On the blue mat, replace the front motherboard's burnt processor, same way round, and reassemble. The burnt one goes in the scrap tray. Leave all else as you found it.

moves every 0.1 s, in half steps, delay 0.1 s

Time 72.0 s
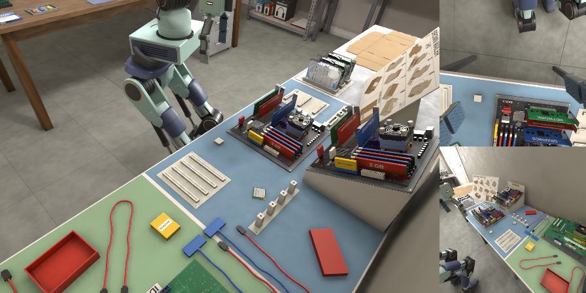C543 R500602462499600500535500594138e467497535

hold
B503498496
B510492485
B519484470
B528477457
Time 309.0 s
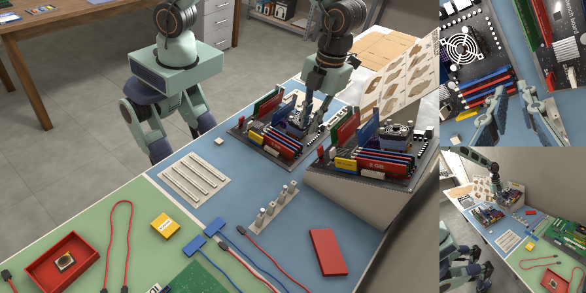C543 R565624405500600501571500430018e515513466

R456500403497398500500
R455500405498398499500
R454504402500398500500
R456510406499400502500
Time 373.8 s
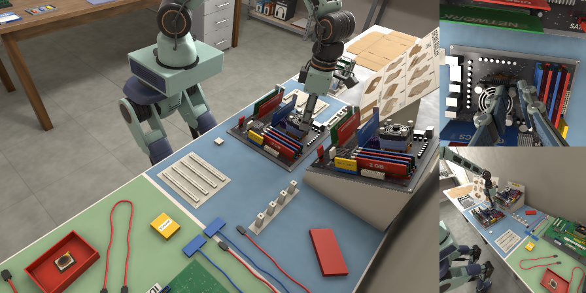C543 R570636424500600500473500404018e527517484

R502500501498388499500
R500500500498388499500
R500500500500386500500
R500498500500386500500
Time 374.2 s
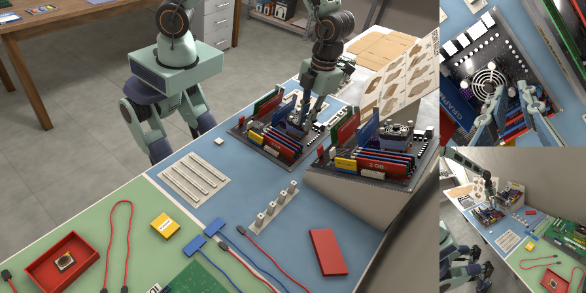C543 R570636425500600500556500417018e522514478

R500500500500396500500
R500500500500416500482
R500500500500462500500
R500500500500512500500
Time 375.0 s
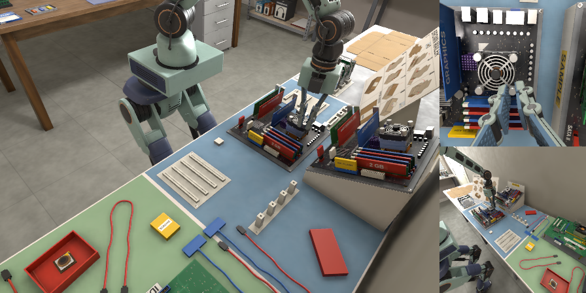C543 R570636425500600500585501447011e520513475

R501500498500608500500e521512531
R501500498500608500500
R501500498500608500500
R501500498500606500500
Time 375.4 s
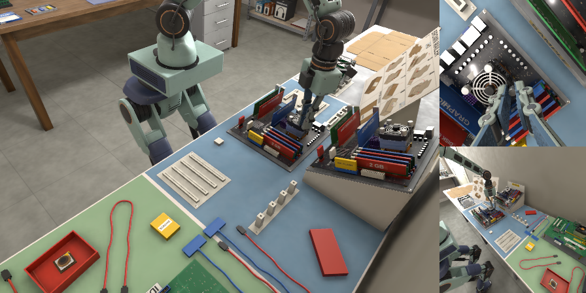C543 R570636425500600500522501402011e524516481

R501500498500594500500
R500500497500580500500
R500500497500550500500
hold
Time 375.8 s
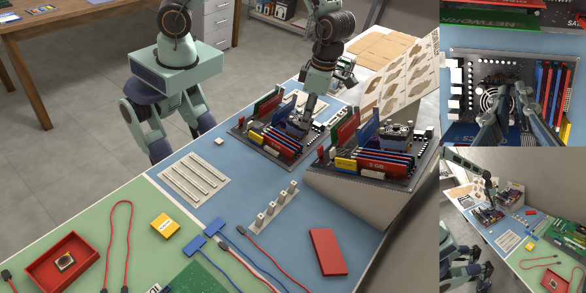C543 R570635425500600500453500412011e528518486

hold
hold
R498500499500520500500
R498500499500538500500
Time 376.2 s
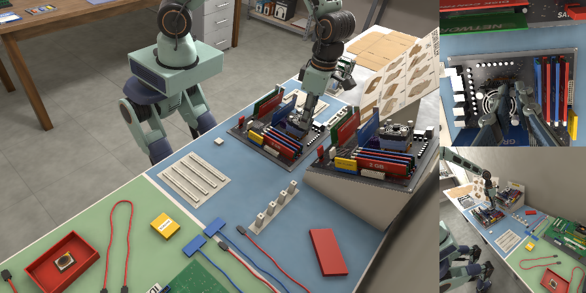C543 R570635425500600500446500416010e529519486

R500500500499528502500
hold
R501500498500502500500
hold
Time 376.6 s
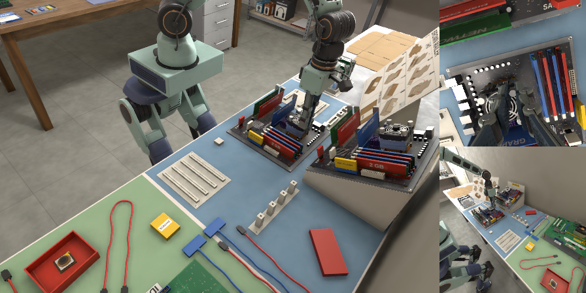C543 R570635425500600500432500427010e530520488

R500500497500498500510
R500500497500486500508
R500500500500466500500
R500498503500432500500
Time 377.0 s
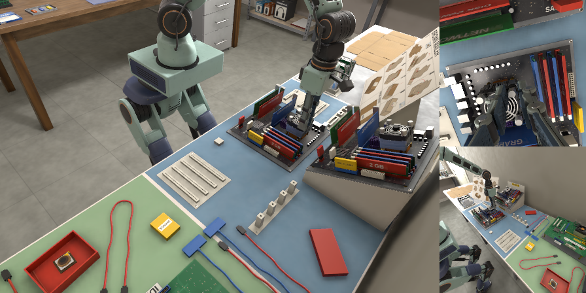C543 R570635424500600500437500422018e530520488

R500494500498402499500
R498490499498388499500
R500486500500384500500
R499484502500384500500
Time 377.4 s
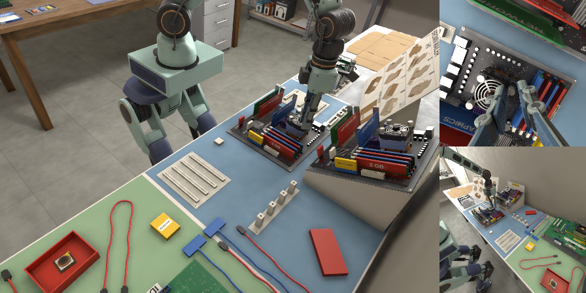C543 R570634424500600500506500400018e525516483

R499484502500386500500
R501484506500384500500
R501488511498386499500
R499490514498384499500
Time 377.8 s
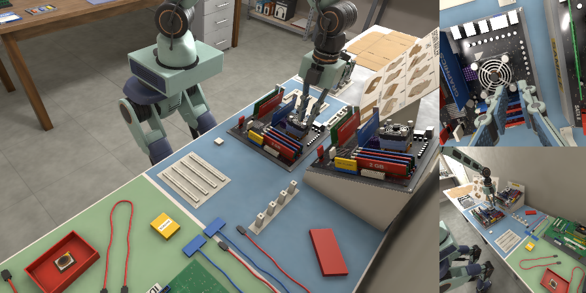C543 R570631425500600500581500441018e519512477

R499492517500384500500
R498496519499386502500
R500496520500384500500
R499496522500384500500
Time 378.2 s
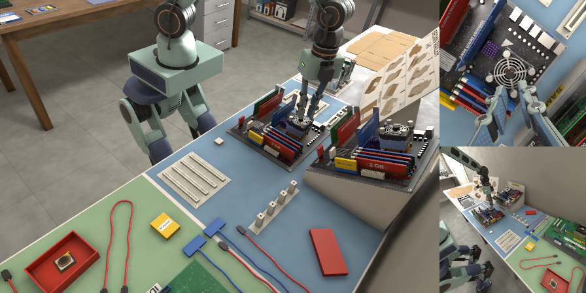C543 R570629429500600500597500524018e513509474

R500498520500386500500
R499500522500386500500e489494494
R500502520499386502500
R501502521497386500500
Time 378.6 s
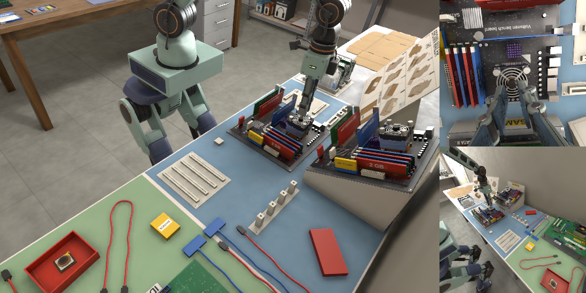C543 R570629434500600500544500590018e509508472

R500502520500384500500
R499502522500386500500
R500504520500386500500
R501506518500384500500
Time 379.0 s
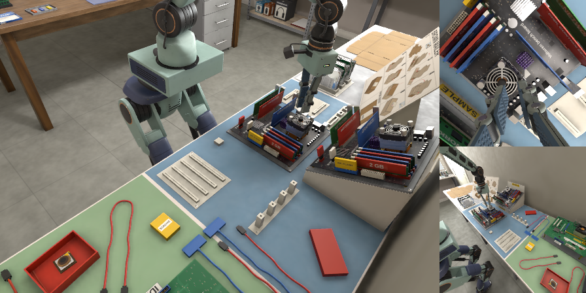C543 R570630439500600500460500591018e507507470

R499510514499384502500
R499514512499386502500
R500516507500384500500
R500516503500384500500
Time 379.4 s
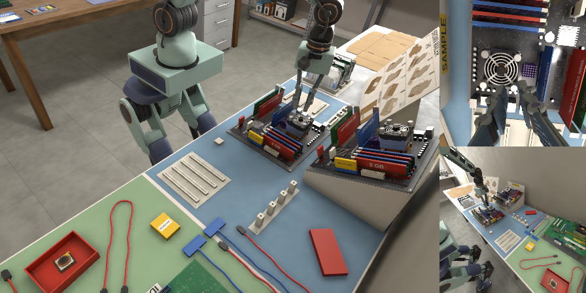C543 R570632442500600500404500527018e505507466

R500514500500386500500
R500512500500386500500
R498512499500386500500
R500508500500398500500
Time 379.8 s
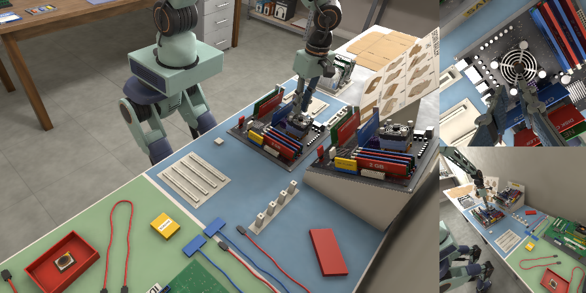C543 R570635442500600500418500443018e504509460

R500504500500414500500
R500500500498448499500
hold
R500498500500498500500
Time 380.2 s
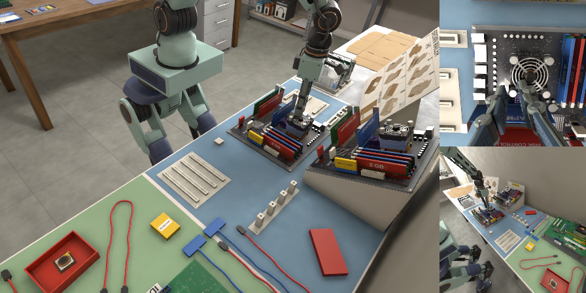C543 R570636442500600500457500410018e503510455

hold
R500500500
R500500500500504500482
R500500500500516500500
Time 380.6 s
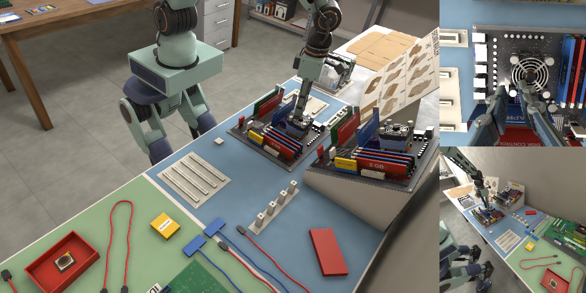C543 R570635442500600500456500410018e503510455

R500500500500534500500
R500500500500568500500
R500500500500600500500e512494530
R502500501501616498500
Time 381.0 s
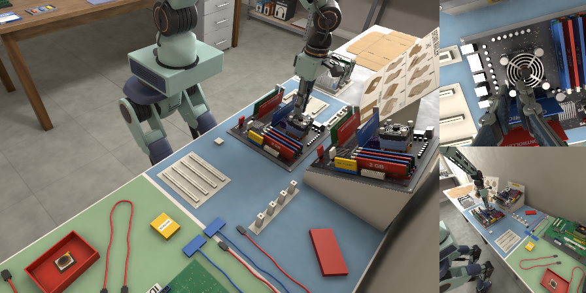C543 R570636442500600500426500433011e503509457

R502500501501618498500
R500500503500620500500
R502500501500620500500
R503500502501620498500
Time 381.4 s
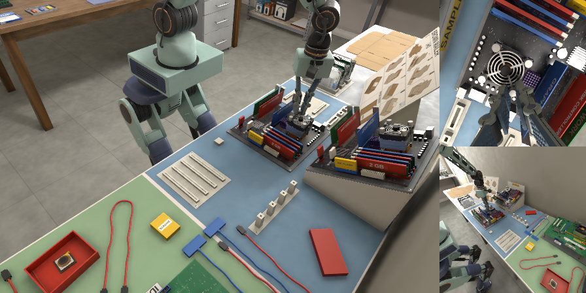C543 R570636442500600500401500515010e506508464

R503500500501620498500
R503500500501620498500
R503500500500618500500
R503500500500618500500
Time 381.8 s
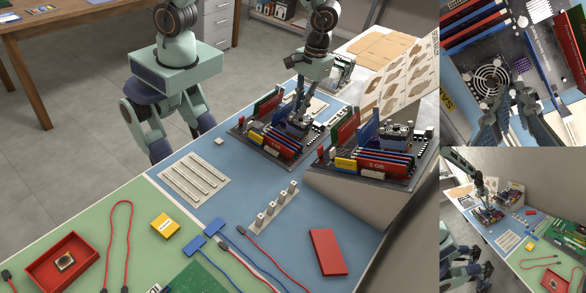C543 R570636442500600500450500587011e508508468

R501500498501620498500e514502528
R501500498501622498500
R500500500502618501500
R500500500502616501500
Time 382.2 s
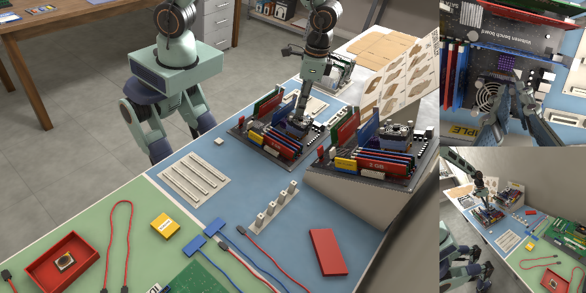C543 R570636442500600500536500593011e511508474

R499500502500618500500
R499500502500620500500
R500500503503620500500
R502500501503620500500
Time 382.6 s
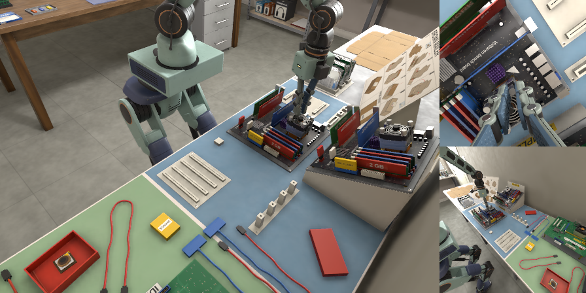C543 R570636441500600500595500530011e513509479

R502500501500618500500
R502500501500618500500e519508535
R503500502500620500500
R503500500500620500500
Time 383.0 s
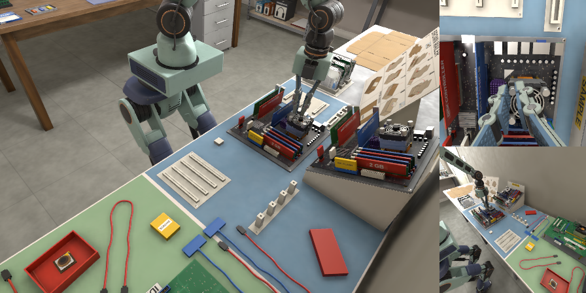C543 R569635442500600500584500445011e517510485

R503502500500618500500
R501502498500620500500
R501502498500616500500
R500502500502608501500
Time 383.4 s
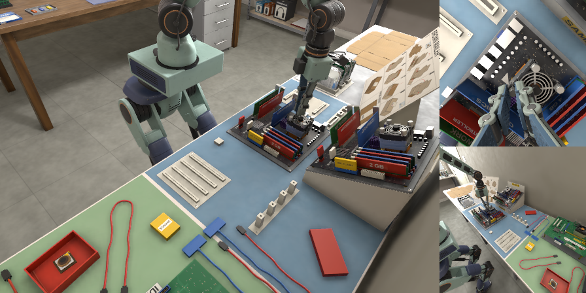C543 R570635442500600500510500400011e520512492

R498502499502590501500
R498502499500554500500
hold
hold
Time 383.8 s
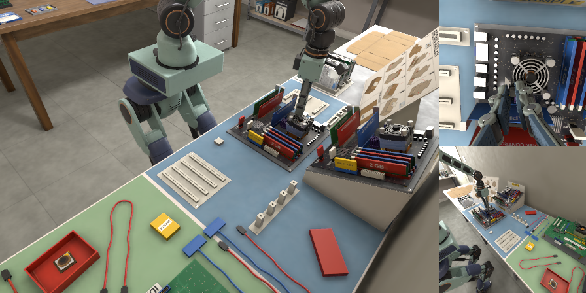C543 R570635441500600500458500409010e523515496

hold
R500502500500522500500
R500502500500540500500
R500502500500528500500
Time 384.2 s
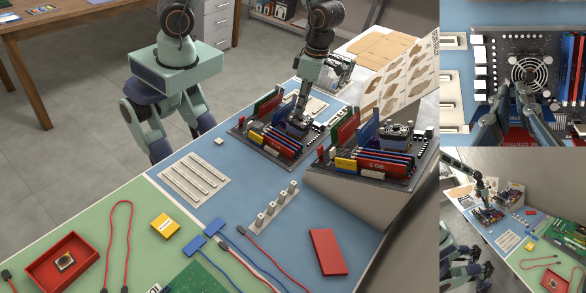C543 R570635441500600500449500414010e524515497

R499502502500512500500
hold
hold
R499502502502486501510
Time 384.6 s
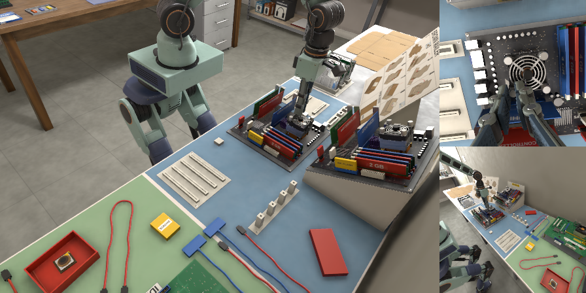C543 R570635441501600500441500419010e524515498

R499502502502466501508
R500498500500434500500
R501494498498404499500
R501492498498390499500
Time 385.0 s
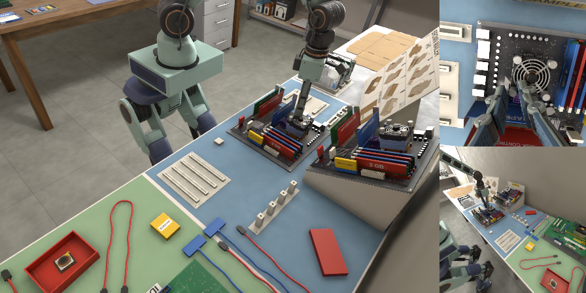C543 R570635441500600500474500403018e523514496

R500490500498390499500
R500488500500390500500
R498486499500390500500
R500486497498388499500
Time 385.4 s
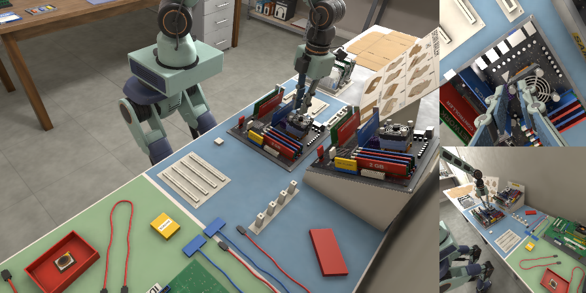C543 R570633441500600500555500416018e518510489

R497486498498388499500
R495488496500388500500
R493488492500388500500
R490492490500390500500
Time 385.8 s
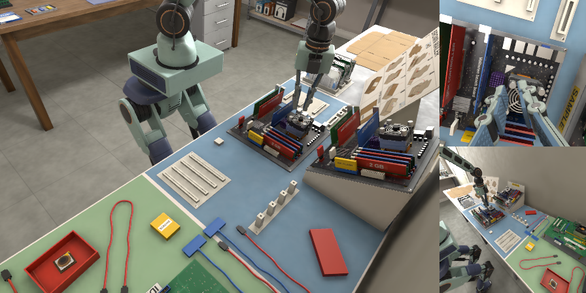C543 R569631441500600500597500476018e513508483

R489494489498388499500
R489496489497390500500e487496485
R489498489499390502500e489498484
R489500489500390500500e487498480
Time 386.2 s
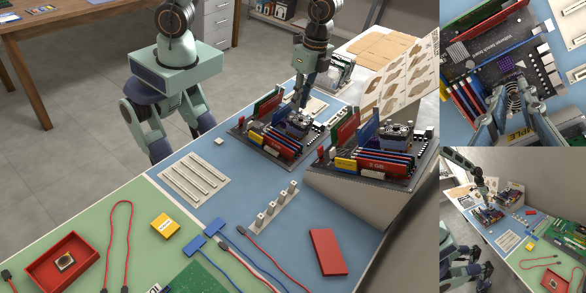C543 R567629438500600500576500565018e508506479

R488500486500390500500
R489502489499388502500
R489504489499388502500
R490506487500388500500
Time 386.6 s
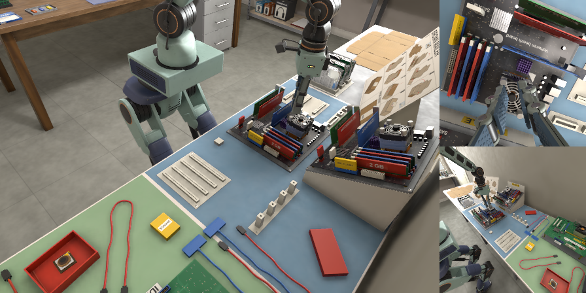C543 R564629436500600500502500600018e506505474

R491508488500390500500
R493510492498390499500
R494512495498388499500
R495512496499390502500
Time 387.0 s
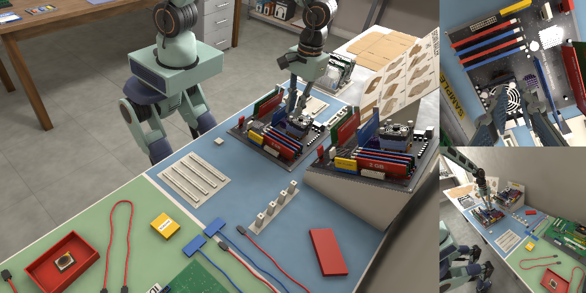C543 R562631434500600500427500569018e503506469

R498514499499388502500
R500514500500390500500
R500512500500390500500
R500510500500388500500
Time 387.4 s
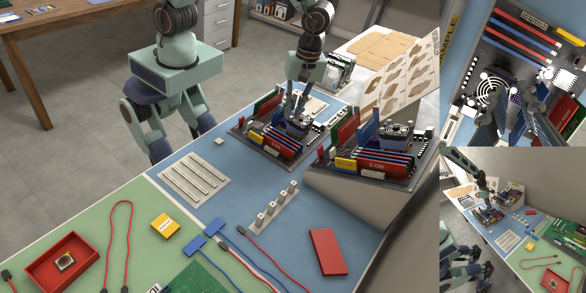C543 R562634433500600500400500491018e502507464

R500510500500390500500
R500506500500402500500
R500502500498416499500
R500500500498450499500
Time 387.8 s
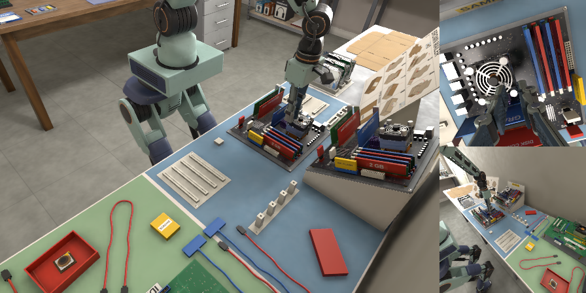C543 R562636433500600500436500423018e500508459

R500500500500484500500
hold
hold
R500500500500516500482
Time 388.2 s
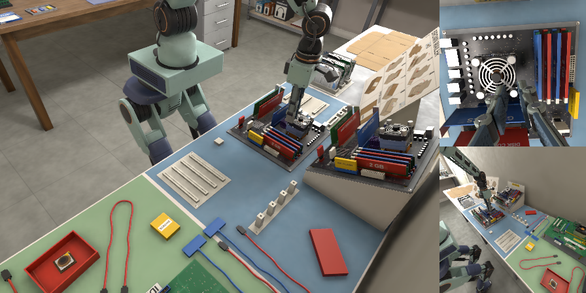C543 R562636434500600500447500415018e500508458

R500500500500536500500
R500500500500568500500
R502498501501600498500
R502498501501616498500
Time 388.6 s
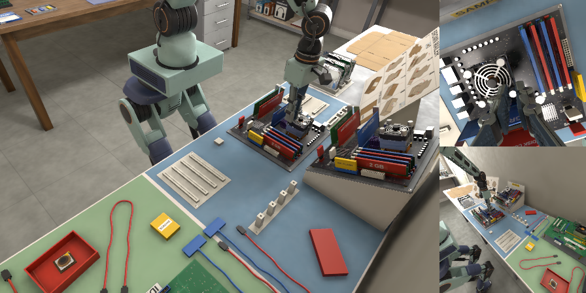C543 R562636433500600500419500441011e500508459

R502498501500618500500
R502498501500618500500
R503498502501616498500
R503498502501616498500
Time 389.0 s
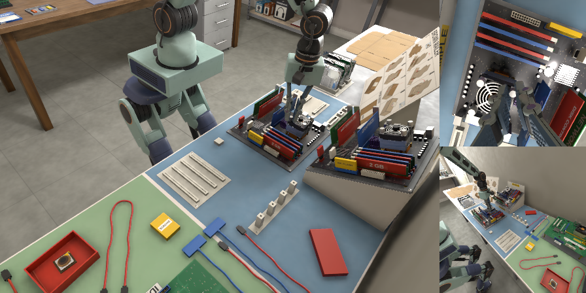C543 R562636433500600500403500526010e503507464

R503498502501620498500
R503498502501620498500
R504498501501618498500e516500525
R504498501501618498500
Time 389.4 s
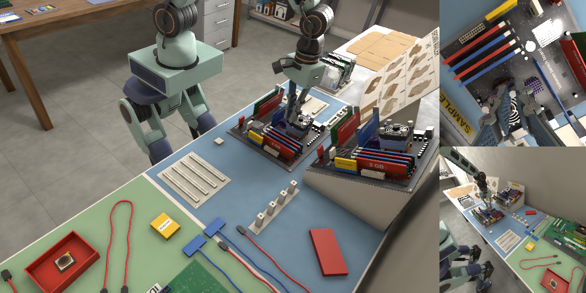C543 R561636433499600500460500592010e506507468

R504498501501616498500
R504498501501618498500
R506498499501618498500
R506498499501618498500
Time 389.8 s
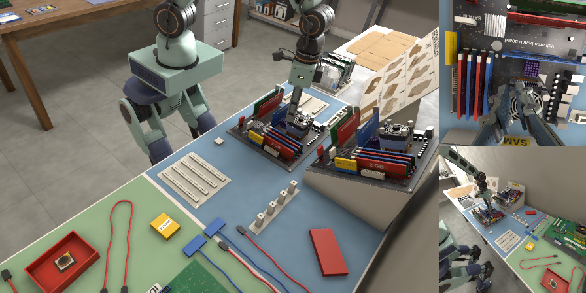C543 R561636433499600500546501589010e509507473

R504498498501618498500
R504498498501618498500e516504528
R504498498501618498500
R504498498498618499500
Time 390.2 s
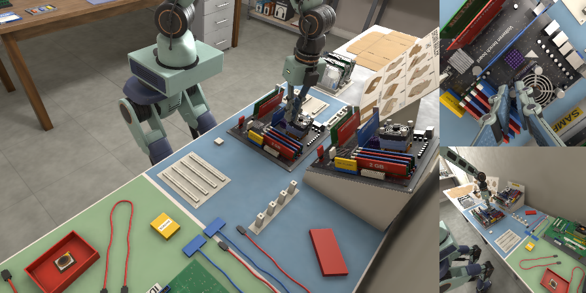C543 R561636433499600501598501520010e512508478

R502498497500618500500
R502498497500618500500
R501498498500618500500
R501498498500620500500
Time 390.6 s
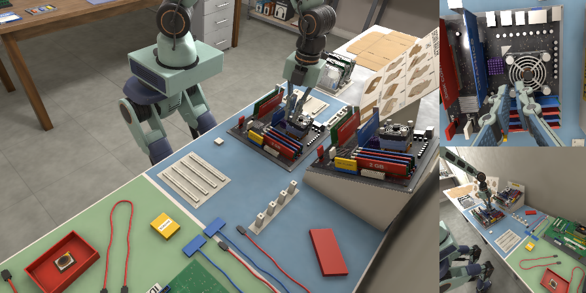C543 R562636433500600500577500436010e516510483

R501498498500618500500
R501500498500618500500e528518536
R501500498502616501500
R500500500502608501500
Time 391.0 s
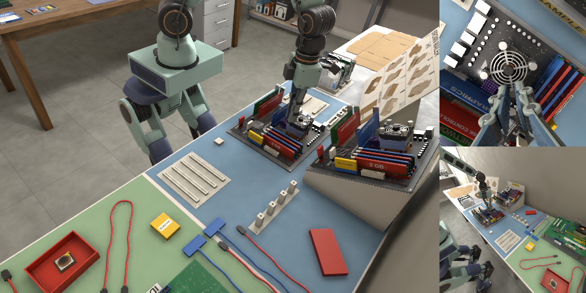C543 R562636433500600500499500400010e521512490

R500500500502588501500
R500500500500552500500
R500500500500518500500
hold
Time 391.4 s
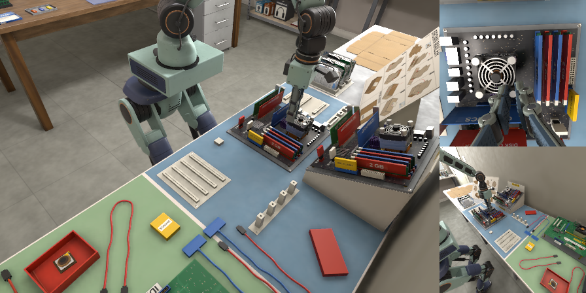C543 R562636433500600500449500414010e525515495

hold
R500500500502522501500
R500500500502540501500
R502500501500530500500
